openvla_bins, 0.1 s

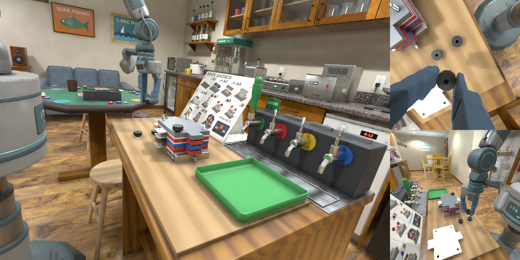R -198 -121 811, -9 95 30, -94 -18 30, 28. Camera 295, 10 -95 -30

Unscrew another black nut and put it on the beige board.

123 144 137 124 167 140 4
